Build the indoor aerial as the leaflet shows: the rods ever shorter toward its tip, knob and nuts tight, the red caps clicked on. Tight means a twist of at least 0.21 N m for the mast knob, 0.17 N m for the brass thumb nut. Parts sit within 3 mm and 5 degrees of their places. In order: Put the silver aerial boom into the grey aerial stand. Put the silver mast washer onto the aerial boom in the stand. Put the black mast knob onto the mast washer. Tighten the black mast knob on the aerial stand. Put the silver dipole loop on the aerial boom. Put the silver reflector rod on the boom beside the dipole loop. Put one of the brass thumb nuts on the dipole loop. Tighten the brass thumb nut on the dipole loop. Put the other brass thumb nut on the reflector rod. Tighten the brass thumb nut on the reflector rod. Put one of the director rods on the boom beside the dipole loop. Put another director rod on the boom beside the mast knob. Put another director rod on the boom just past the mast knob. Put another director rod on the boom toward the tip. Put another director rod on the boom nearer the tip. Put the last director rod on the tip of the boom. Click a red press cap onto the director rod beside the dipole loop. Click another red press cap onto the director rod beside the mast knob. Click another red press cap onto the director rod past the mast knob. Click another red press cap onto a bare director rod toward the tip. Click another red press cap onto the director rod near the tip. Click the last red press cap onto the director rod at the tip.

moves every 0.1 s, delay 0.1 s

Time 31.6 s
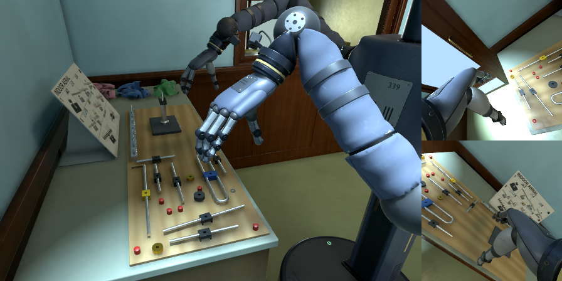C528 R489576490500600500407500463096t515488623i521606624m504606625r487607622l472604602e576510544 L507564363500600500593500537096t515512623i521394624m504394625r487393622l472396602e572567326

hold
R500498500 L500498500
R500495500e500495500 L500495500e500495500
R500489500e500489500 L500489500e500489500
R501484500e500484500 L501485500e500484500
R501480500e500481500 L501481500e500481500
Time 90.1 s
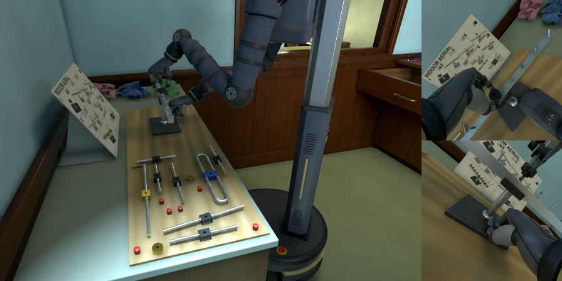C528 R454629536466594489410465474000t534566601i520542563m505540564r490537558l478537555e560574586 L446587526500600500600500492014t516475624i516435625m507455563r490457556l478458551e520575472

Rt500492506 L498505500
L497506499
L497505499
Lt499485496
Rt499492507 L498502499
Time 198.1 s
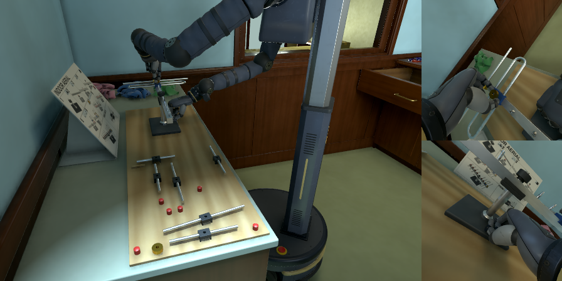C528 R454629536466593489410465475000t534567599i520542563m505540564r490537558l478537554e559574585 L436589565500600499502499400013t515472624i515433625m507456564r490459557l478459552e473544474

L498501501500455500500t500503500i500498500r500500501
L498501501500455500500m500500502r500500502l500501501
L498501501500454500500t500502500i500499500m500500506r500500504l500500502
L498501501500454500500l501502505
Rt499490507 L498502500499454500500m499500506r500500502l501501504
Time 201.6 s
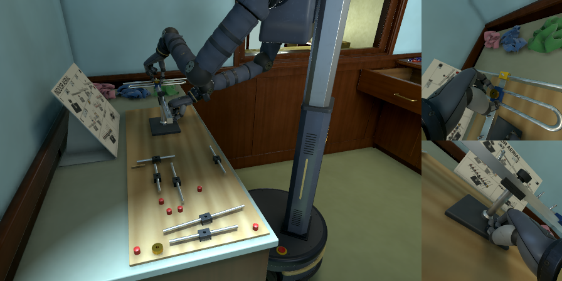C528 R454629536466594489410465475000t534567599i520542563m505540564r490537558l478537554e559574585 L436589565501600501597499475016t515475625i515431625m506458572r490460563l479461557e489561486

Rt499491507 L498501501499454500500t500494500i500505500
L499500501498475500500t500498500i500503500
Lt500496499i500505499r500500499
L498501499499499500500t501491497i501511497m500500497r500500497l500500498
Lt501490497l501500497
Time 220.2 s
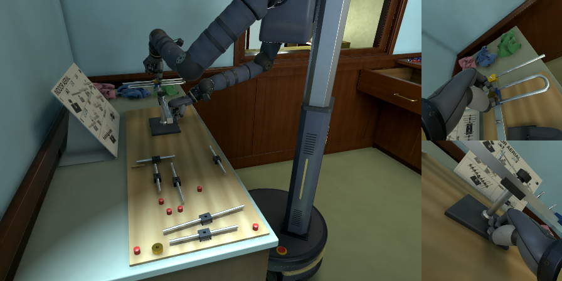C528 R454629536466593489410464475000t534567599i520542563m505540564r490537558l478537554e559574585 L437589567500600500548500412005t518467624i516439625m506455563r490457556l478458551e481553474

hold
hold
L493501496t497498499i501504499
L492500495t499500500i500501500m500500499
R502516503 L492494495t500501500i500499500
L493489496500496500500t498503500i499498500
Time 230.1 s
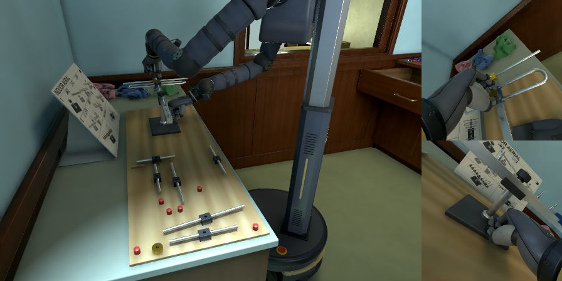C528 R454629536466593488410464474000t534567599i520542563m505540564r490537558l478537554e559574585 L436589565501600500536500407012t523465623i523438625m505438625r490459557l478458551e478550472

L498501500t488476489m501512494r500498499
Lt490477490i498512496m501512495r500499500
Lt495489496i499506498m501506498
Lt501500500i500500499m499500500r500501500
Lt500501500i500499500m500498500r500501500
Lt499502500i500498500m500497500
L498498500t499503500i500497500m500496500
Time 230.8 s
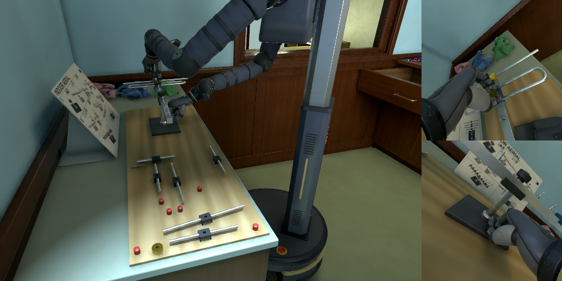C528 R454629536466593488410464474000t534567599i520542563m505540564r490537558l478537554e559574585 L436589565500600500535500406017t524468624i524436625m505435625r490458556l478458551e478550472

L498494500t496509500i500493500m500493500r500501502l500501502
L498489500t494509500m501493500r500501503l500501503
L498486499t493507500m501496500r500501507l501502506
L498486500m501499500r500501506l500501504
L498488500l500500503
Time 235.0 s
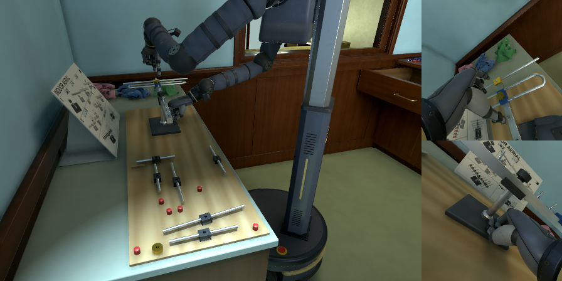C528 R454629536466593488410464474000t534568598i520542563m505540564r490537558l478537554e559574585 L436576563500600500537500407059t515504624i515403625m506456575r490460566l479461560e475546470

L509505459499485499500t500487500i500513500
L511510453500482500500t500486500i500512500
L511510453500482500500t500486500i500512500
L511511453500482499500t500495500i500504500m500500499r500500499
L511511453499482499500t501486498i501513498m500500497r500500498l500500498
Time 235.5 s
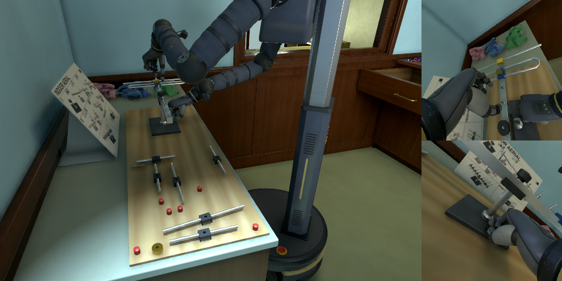C528 R454629536466593488410464474000t534568598i520542563m505540564r490537558l478537554e559574585 L443580539500600501565500424029t515483624i515423625m506456574r490460566l479461560e486549447

L511511453499482500500t500498500i500503500m501500500r499500500l501500500
L511511453499482500500t500499500m500500501l500500501
L511511453499482499500t500494499i500507499m500501500r500499500l500499500
L510511454500482499500t500501500i500499500m500500501r500499500l500500501
L510511454500482500500
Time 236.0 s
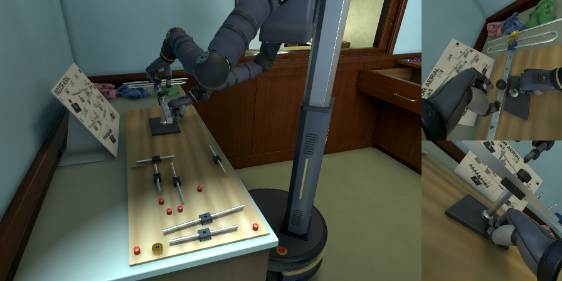C528 R454629536466593488410464474000t534568598i520542563m505540564r490537558l478537554e559574585 L451585513500600500587500451017t515476623i516431625m506457573r490459565l479461559e501543425

L511511453499482500500r500500501
Rt499491508 L511511453499482499500
L510511453499481499500l500500499e517467473
L509511453499481500500e515463475
L509511453500482500500e514463479
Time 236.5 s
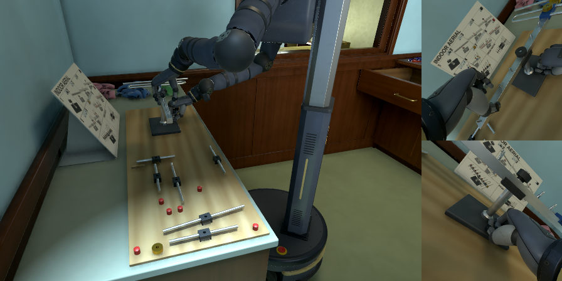C528 R454629536466593488410464474000t534568599i520542563m505540564r490537558l478537554e559573585 L457590486500600500599500484024t515480624i516426625m506456575r490459566l479461560e513526409

L508511453500482499500e511464483
L506511455499483499500e519479487
L505511454499483500500e538499490
L506511451499481500500e551513494
L506510449499481499500e559523500
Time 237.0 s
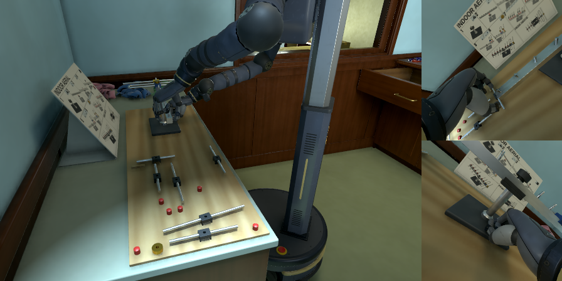C528 R454629536466593488410464474000t534568599i520542563m505540564r490537558l478537554e559573585 L462596458500600500598500522024t515480624i516426625m506456575r490459566l479461559e529519402

L504511450499482499500e560531508
L503511451499482500500e555534516
L502511452499481500500e543529518
Rt499490508 L502511452499481500500e531523517
L502511452500482500500e524520517
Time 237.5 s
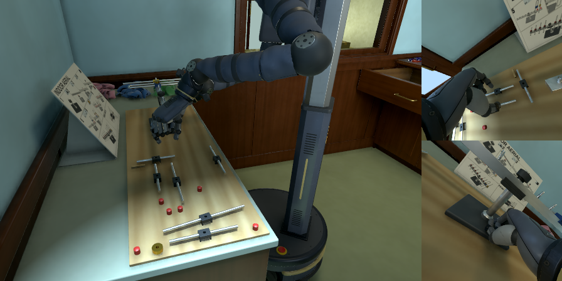C528 R454629536466593488410464474000t534568599i520542563m505540564r490537558l478537554e559574585 L465600433500600500586500552024t515480624i516426625m506456575r490459566l479461559e556534409

L501511452500482500500
L500510452499482500500
L500510452499482499500
L499510452500482500500e497505502
L499510451499482500500e494505501
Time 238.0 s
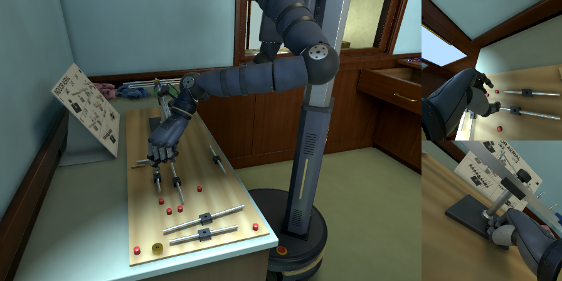C528 R454629536466593488410464474000t534568599i520542563m505540564r490537558l478537554e559574585 L466606406500600500563500578024t515480624i516426625m506456575r490459566l479461559e560539413

L500510451499482500500e491505501
L500510452499481500500
L500510452499481500500
L499509452499482500500
L499509452500482499500e478503498
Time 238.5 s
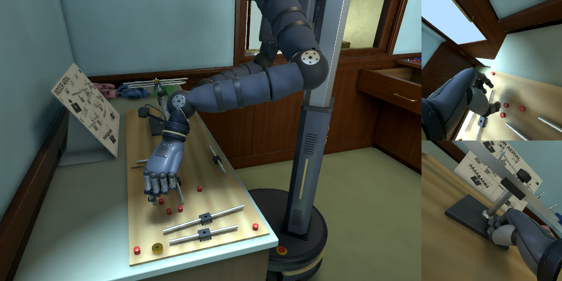C528 R454629536466593488410464474000t534568599i520542563m505540564r490537558l478537554e559574585 L467611379500600500532500595024t515480624i516426625m506456575r490459566l479461559e553543414

L499510452500482499500e475502498
L500511455499483500500e473503499
L500513466499488500500
L499513479499495500500
L498509490
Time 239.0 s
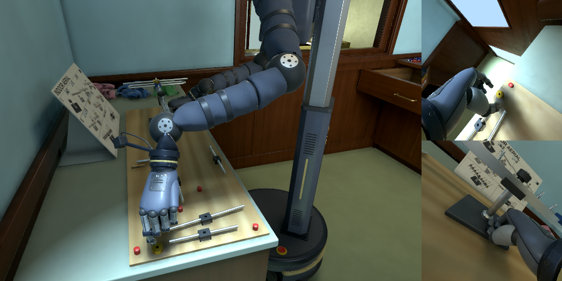C528 R454629536466593488410464474000t534568599i520542563m505540564r490537558l478537554e559574585 L468617358500600500508499600024t515480624i516426625m506456575r490459566l479461559e541544414

L498503497499500500500
hold
hold
L498511501
L499520501500499499500
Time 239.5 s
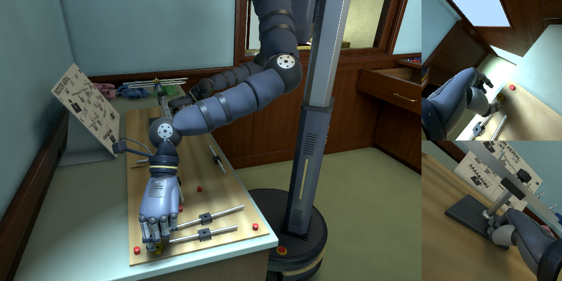C528 R454629536466593488410464474000t534568599i520542563m505540564r490537558l478537554e559573585 L468619357500600500508500600024t515480624i516426625m506456575r490459566l479461559e539545414

L499520501
L498516500t500496500i499503500
L498510500i499504500
Lt500496500i500504500
Lt500497500i500504500
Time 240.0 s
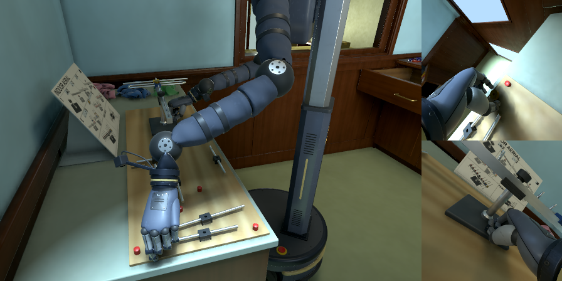C528 R454629536466593488410464474000t534568599i520542563m505540564r490537558l478537554e559573585 L468626358501600500507500600019t515477624i515430625m506456575r490459566l479461559e536548417

Rt498489508 L499501500t500497500i500504500
Lt500497500i500504500
Lt500497500i500505500
Rt499490508 Lt500497500i500505500
Lt500497500i500502500
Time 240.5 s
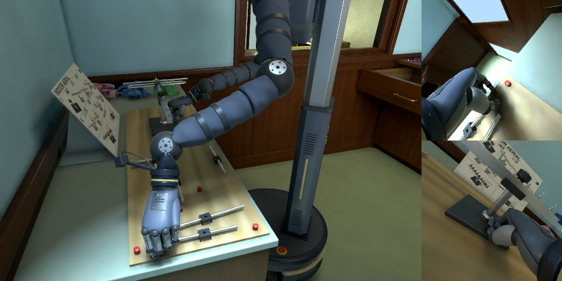C528 R454629536466593488410464474000t534567598i520542563m505540564r490537558l478537554e559573585 L468626358501600500507500600013t515473624i515434626m506456575r490459566l479461559e536548417

L498501500t500499500i500503499
Lt500495499i501507498m500500498r500500498l500500499
Lt501491498i502511497m500500497r500500497l501500497
Li502511497m500500497r500500497
Lt501490497i502513496m500500497r500500497l501499497
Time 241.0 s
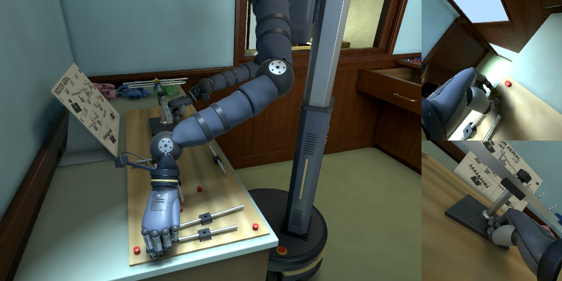C528 R454629536466593488410464474000t534567598i520542563m505540564r490537558l478537554e559573585 L468626357501600500506500600010t515471624i515435625m506456572r490460564l479461557e536548417

Lt501489497i502514496m500500497r500500497
Li502516496m500500497r500500497l500500498
L498499501t501488497i503517495m500500497r500500497l500500498
L498490504m500500497l500499498
L497481510500501500500t501485496i503516495m500500497r500499497l500499498
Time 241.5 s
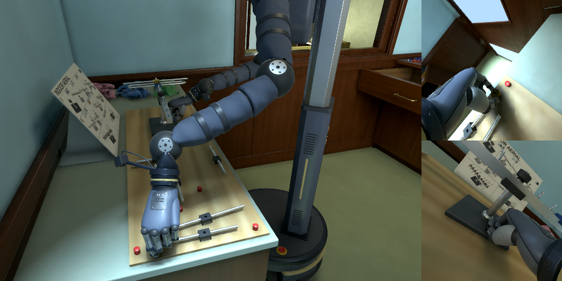C528 R454629536466593488410464474000t534567599i520542563m505540564r490537558l478537554e559573585 L468624358500600500507500600000t516462622i517449622m507456567r490460559l479460553e538547416

L493481526500504500500t500495498i500503499m500500497l500499498
Rt499491508 L490486541500506500500t500494498i500504499m500500497r500499498e516499500
L501505489500498500500t499504503i499495504m500500509r500501508l500502507e495500500
L505511469t499503503
Lt499500502i499498502
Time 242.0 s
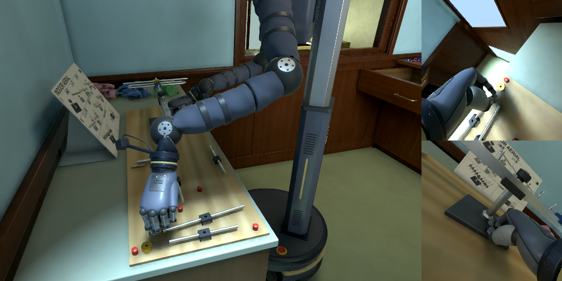C528 R454629536466593489410464475000t534568599i520542563m505540564r490537558l478537554e559573585 L467620361500600500508500600000t515463624i516445626m507456573r490460565l478461558e540547416

Lt500496501i500504500
Lt500495500
Lt500496500e499503502
Lt501492497i502508497m500500499e499514512
L498501499t501486495i502515495m500500497r500500497l501499498e497524521
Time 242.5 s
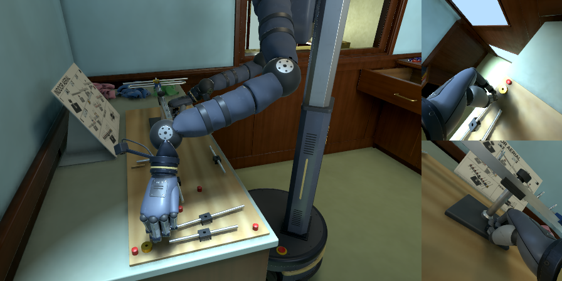C528 R454629536466593488410464474000t534568599i520542563m505540564r490537558l478537554e559573585 L467620361500600500508500600000t515459625i517448626m507456574r490460566l478461559e540549418

Lt502483494i503518493l501499497e494527525
Lt502484494i503517493m500500497r500500497e491525527
Lm500500497r500500497l501500498e488523527
Lt501498500i499499500m500500497r500500497l500500498e485521527
Lm500500499r500499500l500500499e487515522
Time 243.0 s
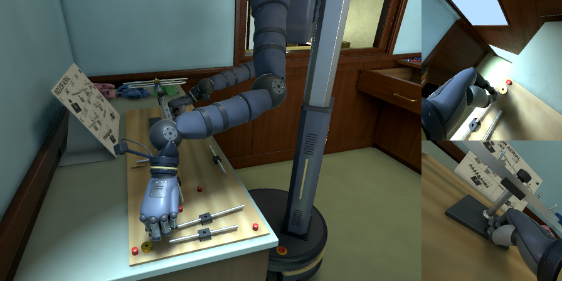C528 R454629536466593488410464474000t534568599i520542563m505540564r490537558l478537554e559574585 L467620361500600500508500600000t514460625i518449626m507456569r491460561l479460555e535563432

Lm500501502r500500502l500500502
Lt502480493i503518493m500500499r499499500l500499500
L499502500m500500497r499499497l500499498
Lt502482493r500500497
Lt502492498i501507498m500500497r500499497l500499498
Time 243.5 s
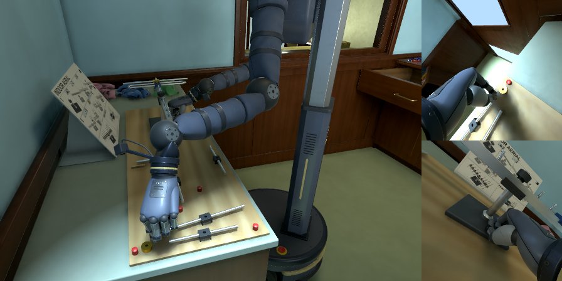C528 R454629536466593488410464474000t534568599i520542563m505540564r490537558l478537554e559574585 L467620361500600500508500600000t513458625i517450625m507456567r490459560l478459554e533564435

Rt499490507 L495500499t502495498i501504499m500500499r500500499l500500499
L489498498t502505500i499494501m500500503r500500502l500500502
L485496497t501515499i498483501m500500506r500503504l501503504
L485496496t501518500i498482500m499500506r500501506
Rt499491508 L489498497t501515500i499481500m499500505l501501503
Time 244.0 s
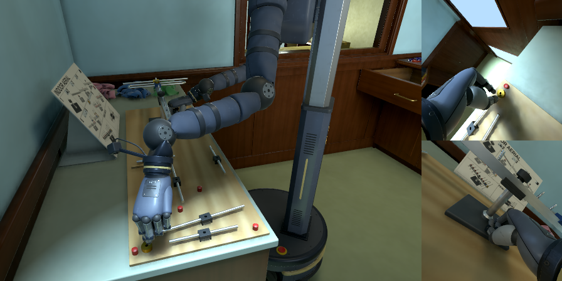C528 R454629536466593488410464474000t534567598i520542563m505540564r490537558l478537554e559574585 L462619359500600499508501600014t515474625i515434626m506456572r490461564l479462557e528562433

L495499499500500499500t500508500i500490499m500500502r500499503l500500502
L498501500m500500502
Li500500499l500500501
Lr500500501
L498505500
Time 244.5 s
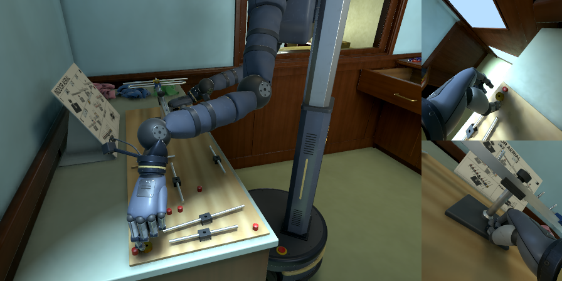C528 R454629536466593488410464474000t534567598i520542563m505540564r490537558l478537554e559574585 L462619359501600500508500600022t515479625i515428625m506456574r490460566l479461559e527562433

L498513500501499501500
L499518499
L499517499
L498512500t500494500i499504500
hold
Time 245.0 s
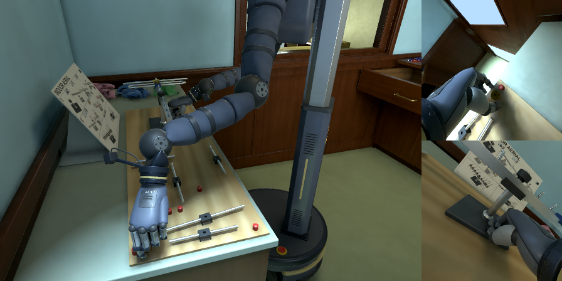C528 R454629536466593488410464474000t534567598i520542563m505540564r490537558l478537554e559574585 L462626359500600501507499600019t515476625i515429625m506456574r490460566l479461559e525562434

Lt500494500i500505500
L499501500t500494500i500505500
Lt500495500i500505500
Rt499492508 Lt500495500i500505500
Lt500498499i500502499
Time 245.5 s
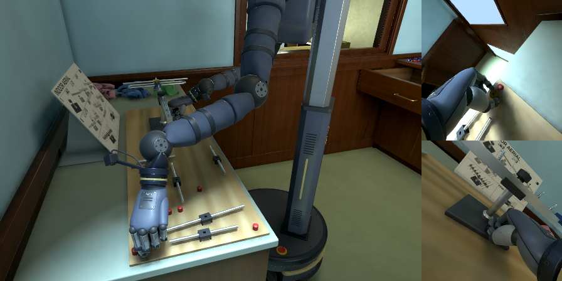C528 R454629536466593488410464474000t534568599i520542563m505540564r490537558l478537554e559574585 L462626359499600500507500600010t515470625i515434626m506456574r490460566l479461559e525562434

Lt500493498i501507498m500500499r500500499
R502514503t499491507 Lt501487496i502513496m500500497r500500497l500499498
L498495501t501483495i502516496l501500497
L497484504m500500497r500500497l501499497
L496479516500502500500m500500497r500500497l501499498
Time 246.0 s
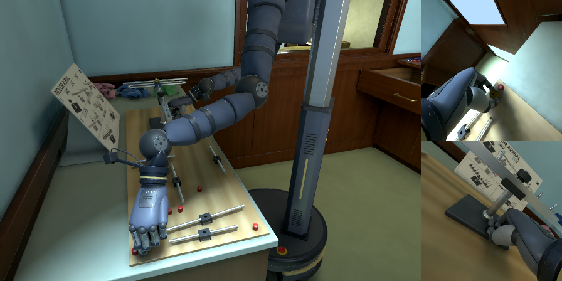C528 R454629536466593489410465474000t534568599i520542563m505540564r490537558l478537554e559574585 L461622359499600500507500600008t515469624i515436626m506456571r490460563l479461556e526562434

L494481534500505500500m500500497r500500497l500500498
L493485546500507499500m500500497r500500497l500500498
L492486550500507499500
Rt499491508 L492487551500507499500i502515495m500500497r500499497l500499498
L491488552501507500500
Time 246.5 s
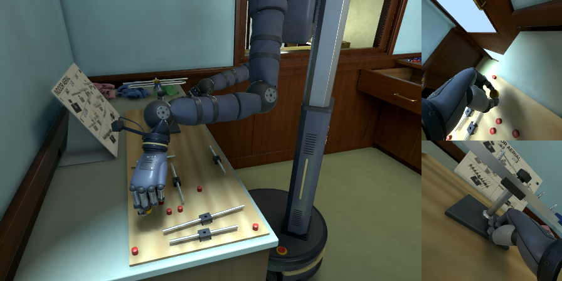C528 R454629536466593489410464474000t534568599i520542563m505540564r490537558l478537554e559574585 L458613383500600500518501598008t515469624i515436626m506456567r490460559l479460553e535569444

L491488552501507500500m500500497l500499498
L491488552501508499500m500500497r499499498e509507515
L491487552501508499500e507505514
L491487551500507499500e504506516
Rt499490507 L491488552500507500500m500499499r500498499l500499499e501506516
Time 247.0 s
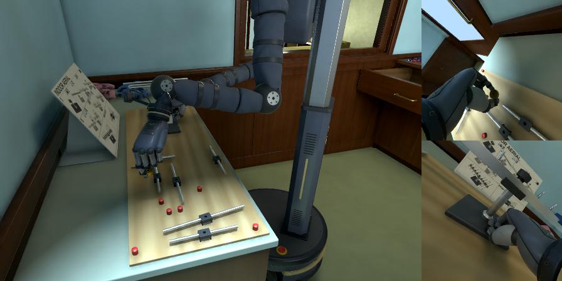C528 R454629536466593489410464474000t534568599i520542563m505540564r490537558l478537554e559573585 L455605411500600500532500595008t515469624i515436625m506456563r490459556l478459551e539573453

L491488552501507500500
L491487551501507499500e498503513
L491487551501508499500e497500501
Rt499491508 L492487551501508499500e495500500
L492488550500507500500e491502508
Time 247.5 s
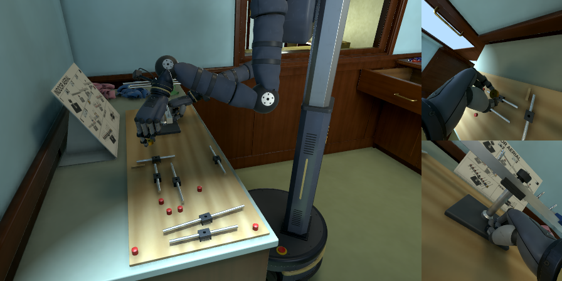C528 R454629536466593489410464474000t534567599i520542563m505540564r490537558l478537554e559573585 L450596442500600500546500589008t515469624i515436625m506455563r490457556l478458551e538575458

L491487551500507500500
L491487551501507499500
L491487551501507499500
L491487551500508500500
L491488551500508500500
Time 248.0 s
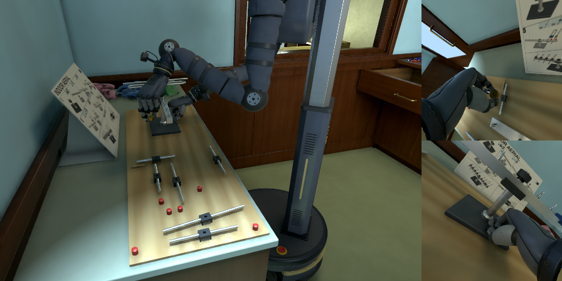C528 R454629536466593489410464474000t534567599i520542563m505540564r490537558l478537554e559573585 L447589468500600500556500583008t515469624i515436625m506455563r490457556l478458551e530577468

L491488550501507499500e480500520
L492488551501507499500e479499521
L492488551500507500500e481498524
L491489551500507500500
L491491551501507499500
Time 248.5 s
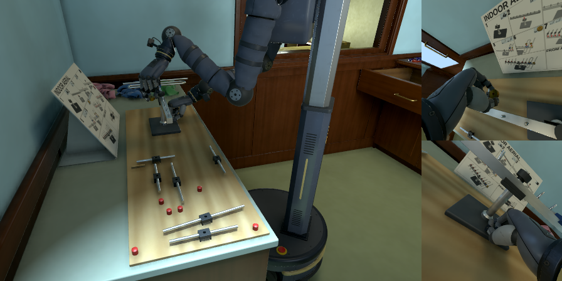C528 R454629536466593489410464474000t534567599i520542563m505540564r490537558l478537554e559574585 L443582499500600500568500573008t515469624i515436625m506455563r490457556l478458551e520576481

L491493552501508499500
L491495552500508500500
L491496552500507500500
L491497553501507500500e482490522
L492499553501507500500e478488515
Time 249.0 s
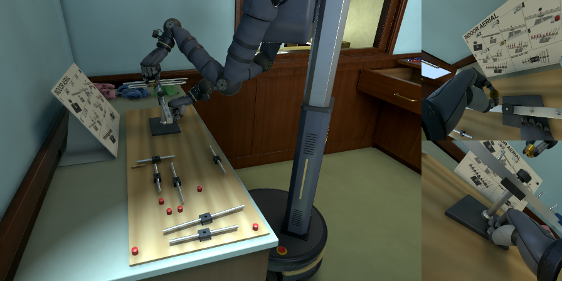C528 R454629536466593489410464474000t534567599i520542563m505540564r490537558l478537554e559574585 L439579526500600500577500564008t515469624i515436625m506455563r490457556l478458551e511571497

L492501552500507500500e475486512
L491503552500507500500e473484513
Rt499492507 L491504552501507499500e475482515
L491504553501508499500e475479517
L491504553501508500500e474476518
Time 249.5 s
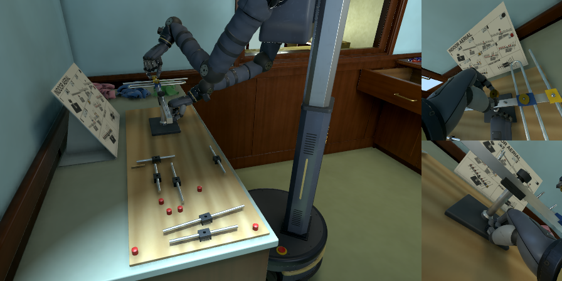C528 R454629536466593489410464474000t534568599i520542563m505540564r490537558l478537554e559573585 L435580558500600499586500551008t515469624i515436625m506455563r490457556l478458551e497561506

L491505551501507500500e475473519
L492506549501507500500e477471521
L493508541501506499500e483474519
L494512528e490481514
L496511515502501500500e495490507
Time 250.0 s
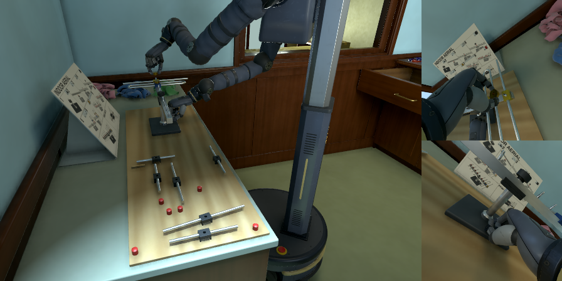C528 R454629536466593489410464474000t534568598i520542563m505540564r490537558l478537554e559574585 L432584579500600499590500543008t515469624i515436625m506455563r490457556l478458551e486547516

L497506506
L498502501
hold
hold
hold
hold
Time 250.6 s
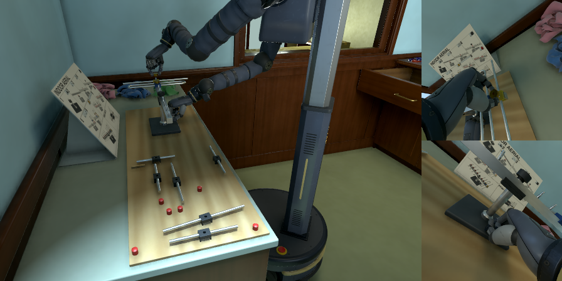C528 R454629536466593489410464474000t534568598i520542563m505540564r490537558l478537554e559573585 L432584580500600500590500543008t515469624i515436625m506455563r490457556l478458551e486546517

Rt499491507 L498503499
L498505499e496498498
L498505500e495497497
L498504500e495497498
L498503500500500499500e496497498
L498503500e496497498
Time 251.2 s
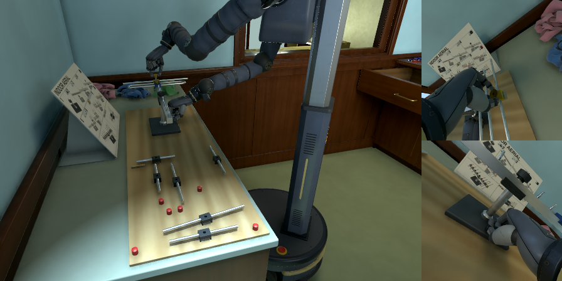C528 R454629536466593489410464474000t534568598i520542563m505540564r490537558l478537554e559574585 L432586580500600500590500543008t515469624i515436625m506455563r490457556l478458551e484545516

L498503500e497497498
L498504500e497497498
L498505500e497498498
L498505500e497498498
L498504500
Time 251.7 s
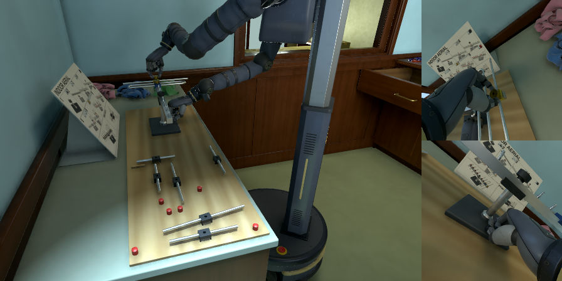C528 R454629536466593489410464474000t534568598i520542563m505540564r490537558l478537554e559574585 L432588580500600500590500543008t515469624i515436625m506455563r490457556l478458551e482544515

Rt499491508
hold
hold
L498502500500523500500t501486495
L498502500500546499500
L498501499501554499500t502487496i502514496e483504447
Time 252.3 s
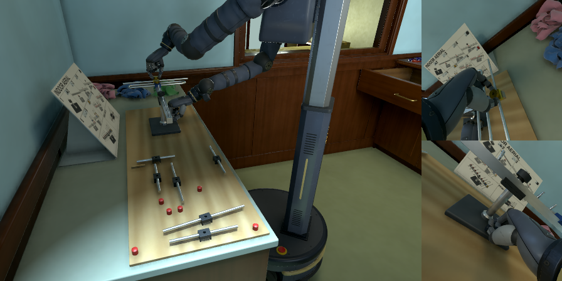C528 R454629536466593488410464474000t534568599i520542563m505540564r490537558l478537554e559574585 L432588580500600500598500521008t515469624i515436625m506455563r490457556l478458551e479546505

L498501499501555500500t502485496i503514495
L499501500501555500500i502515495
L499502501501554499500
L499501501501550499500
L499501500501545499500t500485495
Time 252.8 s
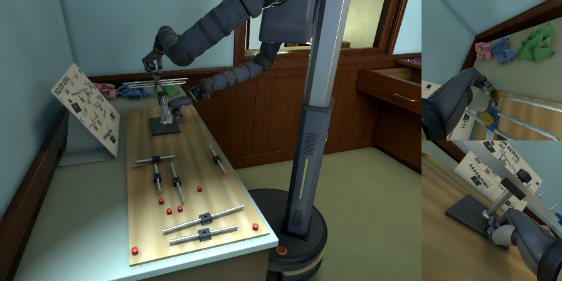C528 R454629536466593489410464474000t534567599i520542563m505540564r490537558l478537554e559573585 L432588580500600499569499427008t516469624i515436625m506455563r490457556l478458551e472542485

L499502500501542499500e487481496
L499501500501541499500
L498501500501540499500t501487496i502514495
L499501501501529499500t500494499i501507499
Lt500501500i500499500
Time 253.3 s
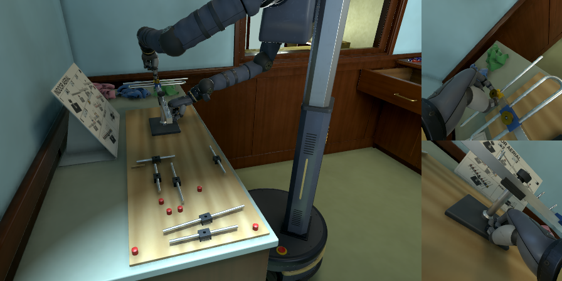C528 R454629536466593488410464474000t534567599i520542563m505540564r490537558l478537554e559573585 L432588580500600500496500400009t515469624i515436625m506455563r490457556l478458551e467535489

L499501500500490500500t500501500i500498500
L498501499500472500500t500502500i500497500
R503515503t498491508 L498501499500462500500t501503500i500496500e504509484
L498501500499459500500t501506500i500495500m500501504r500501502l500501501
L498501501500458500500i500496500m500502507r500502506l501502505
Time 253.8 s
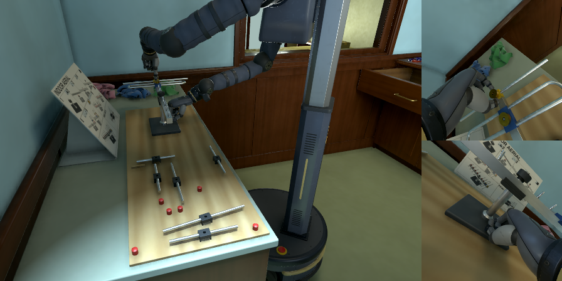C528 R454629536466593488410464474000t534568599i520542563m505540564r490537558l478537554e559573585 L432588580501600499536499407015t515473625i515431625m506455563r490457556l478458551e469538483

L498501501500456500500t500503500i500499500m500502507r500501504l500502504
L498501501500451500500m500500506r500503504l501502504
L498501501499447501500m500499505r500502504l501501504
L498502501499445501500m500500502
L498501500499445500500t500494500i500505500m500500502r500499504l500500503
